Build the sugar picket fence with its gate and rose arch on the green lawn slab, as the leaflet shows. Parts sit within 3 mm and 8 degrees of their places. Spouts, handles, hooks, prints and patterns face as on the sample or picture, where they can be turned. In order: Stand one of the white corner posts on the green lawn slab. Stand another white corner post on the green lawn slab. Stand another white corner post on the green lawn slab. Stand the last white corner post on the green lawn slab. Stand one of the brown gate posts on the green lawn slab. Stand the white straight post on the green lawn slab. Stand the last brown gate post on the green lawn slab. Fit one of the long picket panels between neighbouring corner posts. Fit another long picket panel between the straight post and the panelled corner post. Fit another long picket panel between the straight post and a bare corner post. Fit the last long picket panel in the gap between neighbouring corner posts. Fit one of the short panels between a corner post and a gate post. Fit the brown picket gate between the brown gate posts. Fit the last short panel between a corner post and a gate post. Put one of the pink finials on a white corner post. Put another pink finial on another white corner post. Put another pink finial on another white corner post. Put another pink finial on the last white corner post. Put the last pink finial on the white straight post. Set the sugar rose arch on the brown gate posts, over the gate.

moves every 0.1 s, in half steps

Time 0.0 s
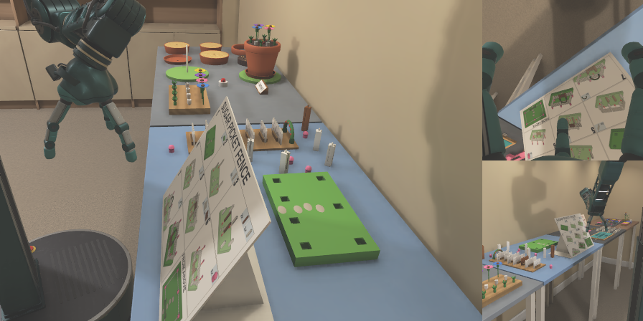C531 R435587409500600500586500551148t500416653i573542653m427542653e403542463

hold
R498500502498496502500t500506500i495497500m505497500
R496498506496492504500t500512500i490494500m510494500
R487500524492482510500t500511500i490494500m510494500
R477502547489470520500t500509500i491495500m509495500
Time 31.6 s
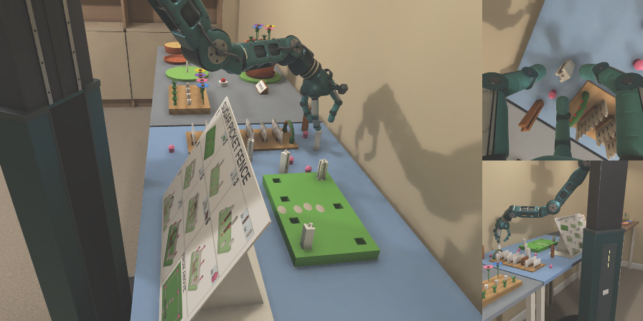C531 R565614506524597504404525484048t500468653i528516653m472516653e483552460

R502518513
R502512504501496499500
hold
hold
hold
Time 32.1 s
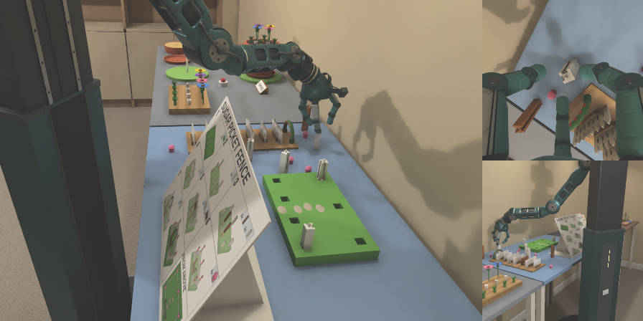C531 R566617509526596506407526476048t500468653i528516653m472516653e484552461

R499512499t500506500i495497500m505497500
R499524499501498501500t500512500i490494500m510494500
R501530499t500513500i489494500m511494500
R501530499t500511500i489494500m511494500
R500524500t500504498i495497498m505497498
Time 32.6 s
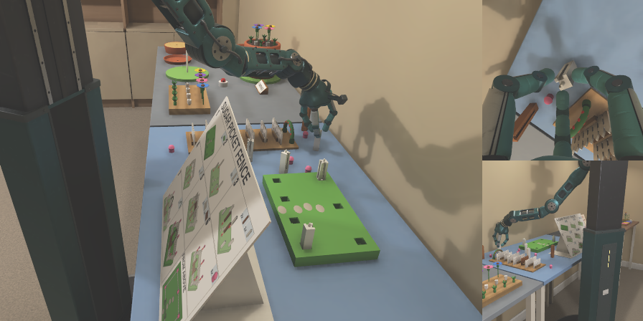C531 R566622509525597507407526476027t500479653i519511653m481511653e486550461

R500514500t500502500i498499500m502499500
Rt500504499i497498499m503498499
Rt500508497i491495496m509495496
Rt500512495i486492493m514492493
Rt500513494i485491492m515491492
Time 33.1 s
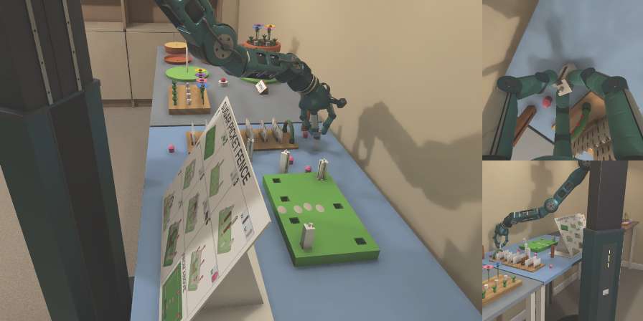C531 R566625509525597507407526476018t500483652i515508652m484509652e486550462

R499494499i486492493
R498486493499504501500t500508497i492495496m511493495
R499470477500510500500t500507497m510494495
R497460459500518500500
R490460432500530500500t500507497i493496496
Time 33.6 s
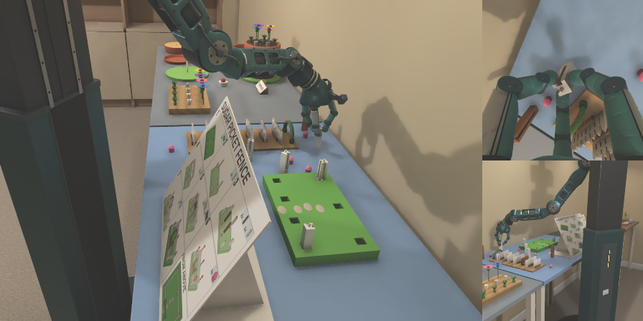C531 R565619504525597505405526482017t500484652i514508652m484509652e483553458

R485466411500542500500i492496496m511493495
R473482395500550500500t500508496i491495495m512493494
R463492388499556501500t500509496i490494495m513492494
R450500390497560500500m512492494
R439500396497562500500
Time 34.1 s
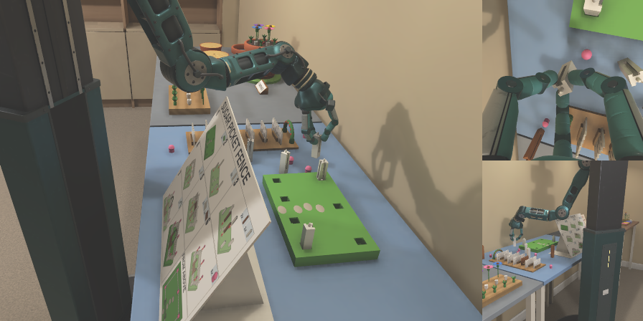C531 R557615477525597494407525526017t500484652i514508652m484509653e472561448

R427502406497560500500i490495495m512493494
R418500415499558501500
R416500426499554501500
R419502440499548501500
R435504458497536500500
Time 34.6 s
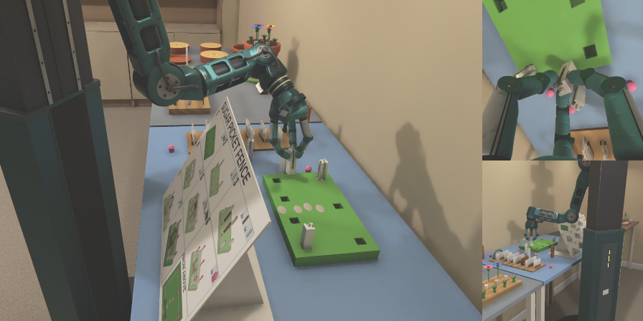C531 R536615456519597483430525567017t500484652i514508652m484509653e459566440

R454506473497524500500t500508497i491496496m511493494
R474506487499514501500
R490504496t500505498i494498498m508495496
Ri494498497
R500502500i494498497m507495496
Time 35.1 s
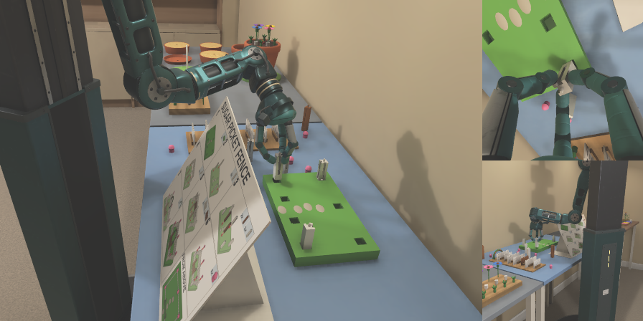C531 R530616452516597480439526575018t500484653i515509652m484509653e456567438

Rt500505498i495498498
Ri495498498m507495496
Ri494498498m508495496
R501502499506504500500i494498497m508495496
R501506496510506501500t500505497i494498497m508495496
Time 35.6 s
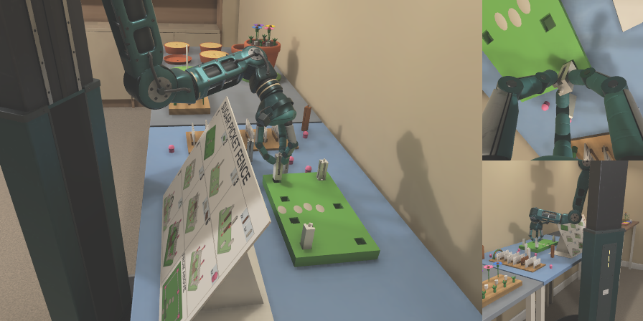C531 R530616452516597481439525575018t500484653i515509652m484509652e456567438

R501508496508506500500i494498497m508495496
R500506497506504500500i494498498m508494496
R499506499t500507497i492497497m510493495
R500506500t500508497i491496496m511493494
R500510500i490496496m511492494
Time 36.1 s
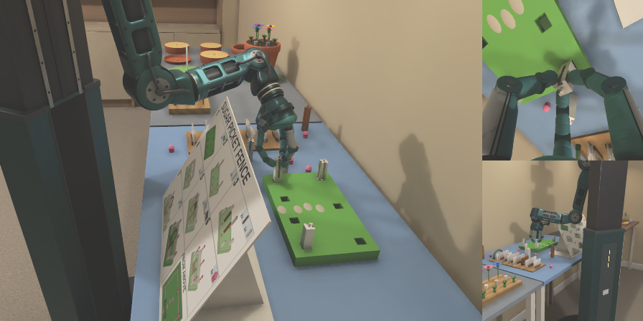C531 R530618451515598486441521578018t500484652i515508652m484509652e456567437

R501512501i490496496m511492494
R500514500i491496496m511492494
R500516500i492497496m511493494
R499518499i491497496m511493494
R500516500t499509496i490496496m512492494
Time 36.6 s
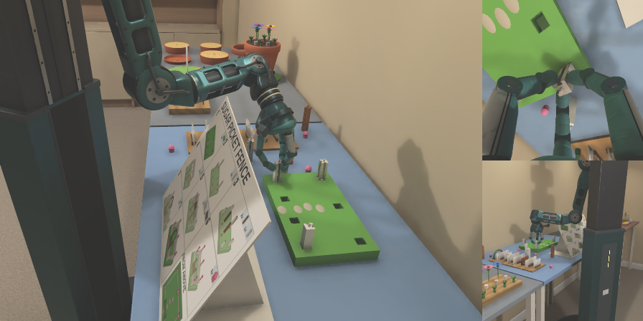C531 R530621452516598486442521578017t500484652i514508652m484509652e456567437

Ri489496495m513491493
R500506500t499510496i489495495m513491493
R500504500i489495495m513491493
R500500500t499510495i489496495m513491493
Rt499510495i489496495m513491493
Ri489496495m512491493
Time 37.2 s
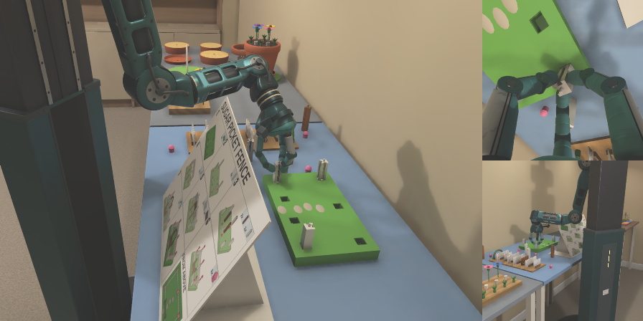C531 R530622452515598486442521578017t500484652i514508652m484509652e456567437

Rt499508496i491497496m511492494
Rt499510496i489496495m513491493
Rt500508497i491497496m510493495
R501500499t500503499i497499499m503498499
Rt500499500i501500500m499500500
R500500500t500499500i501501500m499501500
R500498500t500498500i502501500m499501500
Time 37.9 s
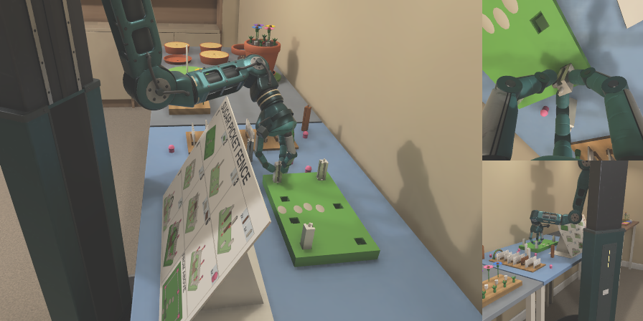C531 R530622452515598486441521578020t500482653i515509652m483510653e456567437

R500494500t500498500i502501500m498501500
R500488500t500494500i505503500m495503500
R500476500t500489499i509505500m491505499
R499466501500498500500t500488500i511506501m490506500
R493462510501492501500t500491500i508505500m493504500
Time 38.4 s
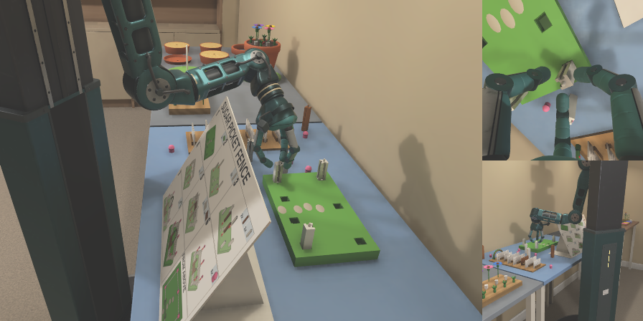C531 R530617452515598486441521578039t500472652i523513652m475514652e456567437

R488466522503484503500i505503500
R481478537504472504500
R473490552504462507500
R467496567506450511500
R463498577506444514500
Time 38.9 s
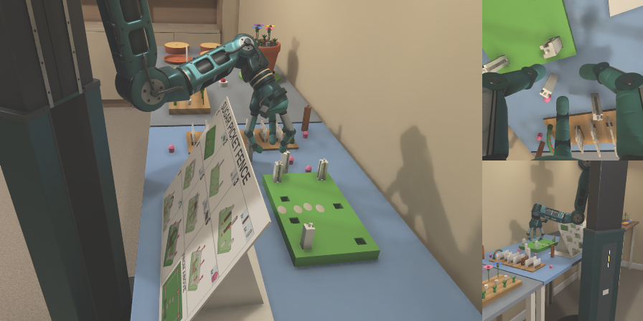C531 R524612463513599493420514559049t500467653i528516652m472516652e452567436

R460500580506440514500
R460502580503440514500
R464508573502446513500
R469514562503456511500
R477518544502468510500
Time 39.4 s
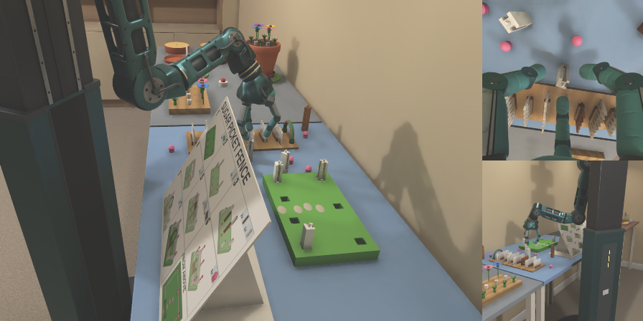C531 R514613483503600499401503514049t500467653i528516652m472516652e451567437

R487520529500478506500
R493516516500488503500
R497510506501496501500
hold
hold
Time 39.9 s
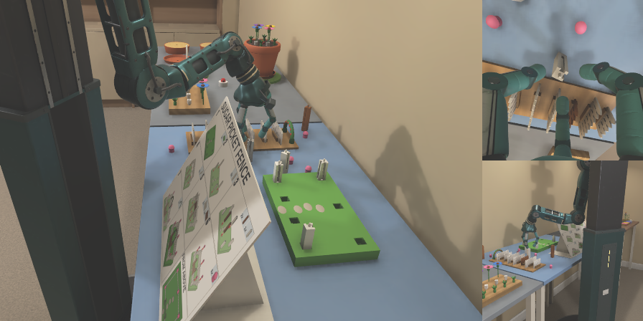C531 R512617487500600500400500503049t500467653i528516652m472516652e452567438

hold
R500514500t500506500i495497500m505497500
R500526500t500512500i491495500m510494500
R499532499t500512500i490494500m510494500
R500530500t500512500i490494500m511494500
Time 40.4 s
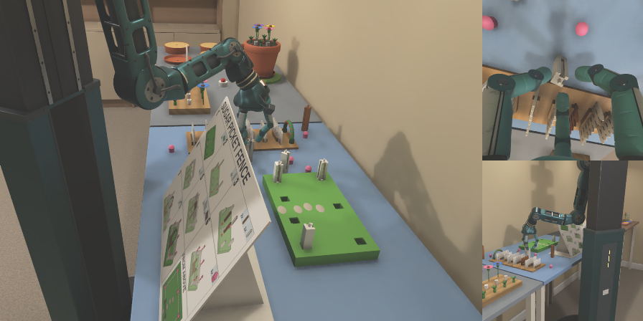C531 R512620487500600500400500503035t500475653i523513653m477513653e451567437

R501524499t500506500i496497500m505497500
R501512499t500504500i495497500m505497500
R500506500t500503498i496498498m504498498
Rt500507496i491495495m509495495
Rt500508496i489494494m511494494
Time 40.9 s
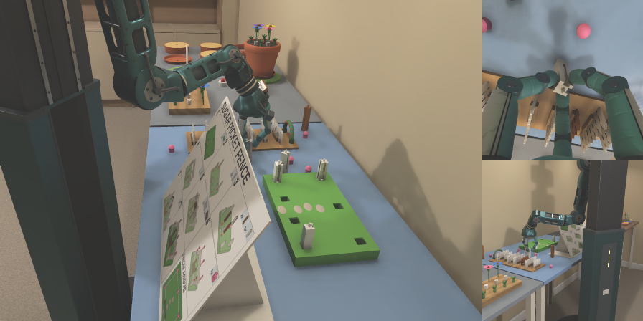C531 R512625487500600500400500503017t500484652i516509652m485509652e451567437

R500500500t500508497m511493494
R501494499t500508496i488493494m513493493
R501486496
R504470484500506500500t500508496
R506456470500512500500t500506497i490494495m511494494
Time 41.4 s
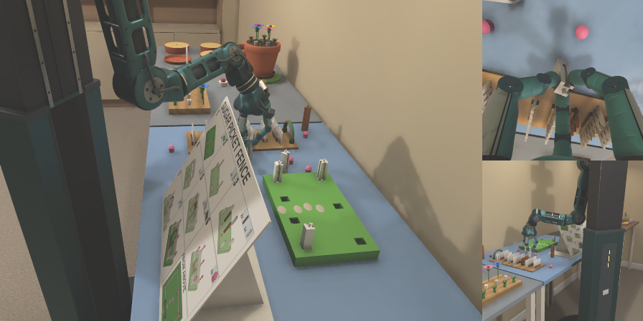C531 R512622486500600500400500505016t500486651i515509652m485509652e451567437

R513440449500518500500t500505498i491495496m510494495
R519432427500526500500
R527432410500534500500i490495495
R531438400500538500500t500507497i488494494m512493494
R538452396499540501500t500509496i487493493m514492493
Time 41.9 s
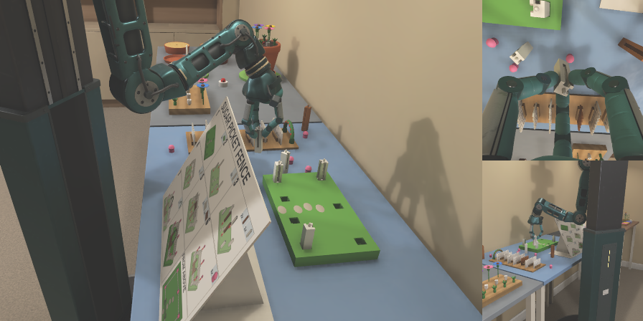C531 R518605466500600501404500530016t500485651i515509652m485508652e450568433

R544468395499542501500i486492492m514492492
R551482397497544500500
R554492397497542500500t500508496i486493493
R557500402497542500500i487493493
R561502404499542499500
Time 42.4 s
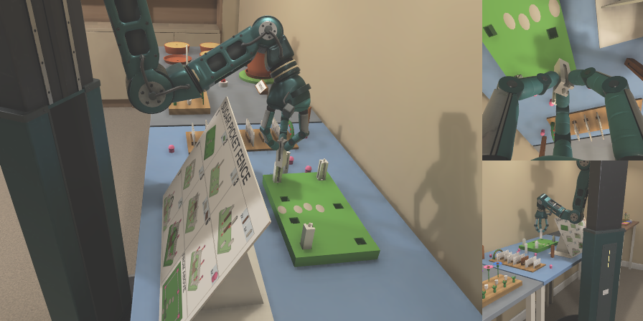C531 R530600439500600501422499563015t500486651i515509651m485508652e458567433

R567500406499542499500
R570500409497544500500
R573502412497544500500
R577506416499542499500
R580516419499540499500
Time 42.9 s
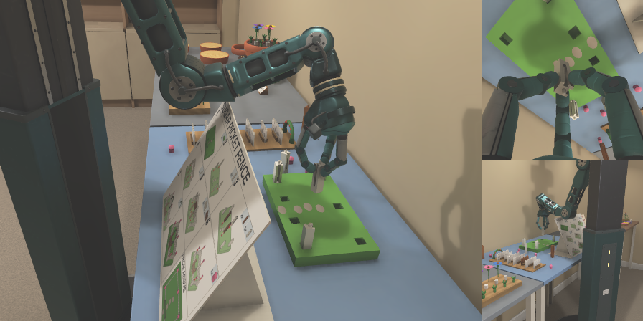C531 R547601418500600500449499586015t500486651i515509651m486508652e477562430

R580528424499540499500
R573540434499536499500
R565548446499530499500
R550548462499522499500
R533540476499514499500
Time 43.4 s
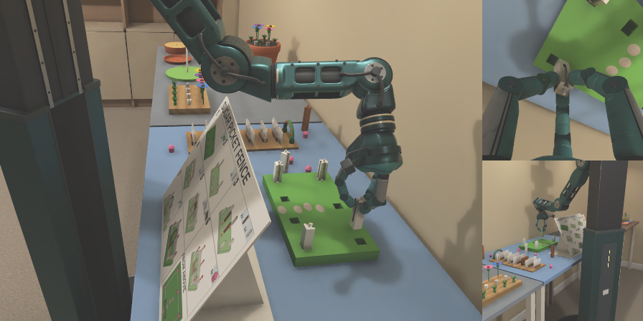C531 R566612399499600500480499598015t500486651i515509651m486508652e498549424

R517528491499508499500i486494493m514493492
R506516497i486494493m514493492
R503506500i486494493m514493492
Ri486494493m514493492
Ri486494493m514493492
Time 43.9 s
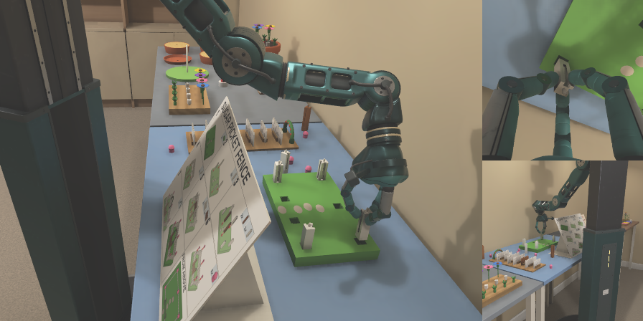C531 R569616398500600500484500599015t500486651i515509651m486508652e501546423

Ri486494493m514493492
Ri486494492m514493492
R500506497506498503500i486494492m515493492
R503510494509498505500i486494492m515493492
R503510494507500504500i486494493m515493492
R503506497504500501500i486494493m515493492
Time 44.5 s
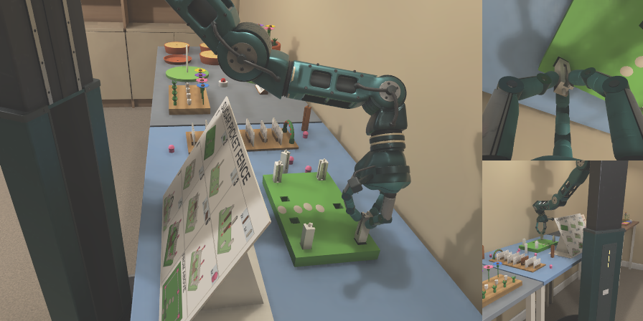C531 R569618397497600505483495598015t500486651i515509651m486508652e504544421

R500506497i486494493m515493492
R500504500i486494493m515493492
R500508500i486494493m515493492
R500512500i486494493m515493492
R500516500i486494493m515493492
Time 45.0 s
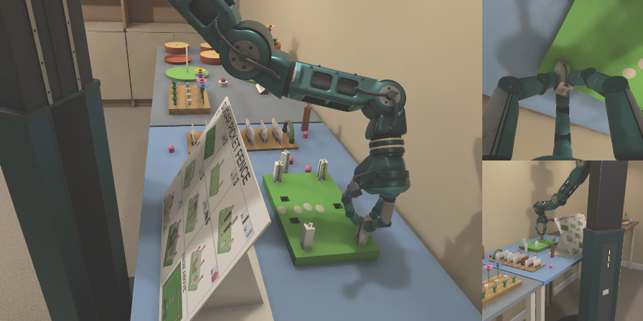C531 R569620397498600505483495598015t500486651i515509651m486508652e505543421

R500518500i485494493m515493492
R500516500i485494493m515493492
R497514500i485494493m515493492
R500510500i485494493m515493492
R500508500i485494493m515493492
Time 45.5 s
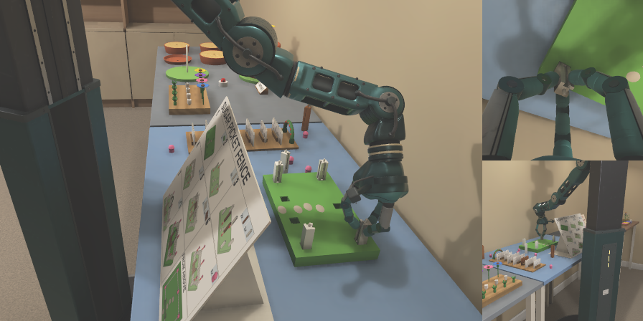C531 R569622397498600505483495598015t500486651i515509651m486508651e506541420

R499504501501500501500i485494493m515493492
R499502501i485494493m515493492
Ri485494493m515493492
Ri485494492m515493492
Ri485494492m515494492
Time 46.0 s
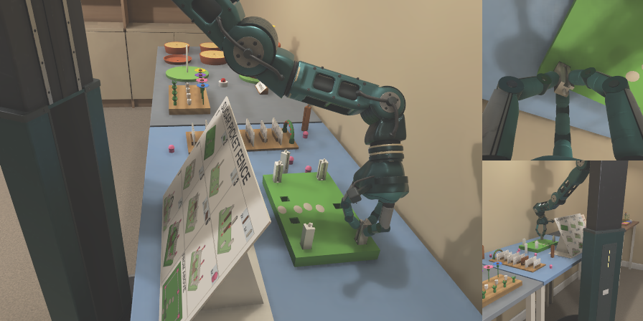C531 R569622397497600505483494598015t500486651i515509651m486508651e506541420

R499502501i485494492m515494492
Ri485494493m515494492
Rt500506498i488496495m512495495
Rt500502499i496499498m504498498
R500500500t500499500i501500500m499500500
Rt500499500
Rt500498500i501501500m499501500
R500500500t500498500i502501500m498501500
R500498500t500492500i505503500m495503500
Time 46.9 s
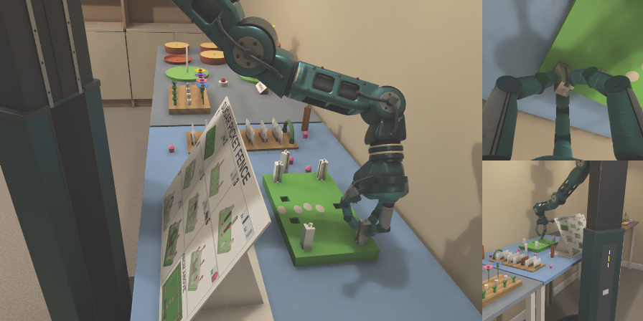C531 R569622397497600505483494598020t500484651i517510652m483510652e506541420

R500496500t500491500i507504500m493504500
R500494500t500492501i505503501
hold
Rt500498501
hold
Rt500499500
R500498500
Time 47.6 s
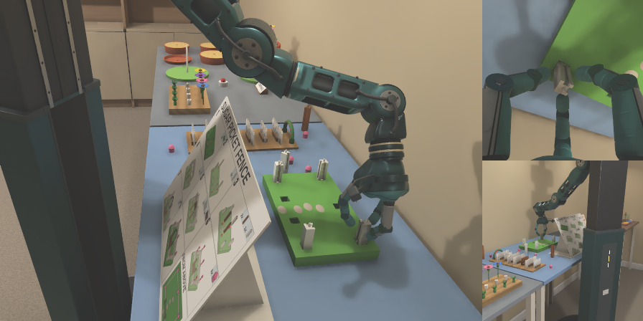C531 R569621397497600505483494598037t500474653i523514653m476514652e506542420

R500488500e499490501
R500476500e500476500
R500468500e500466500
R500470500e500468500
Re500482500
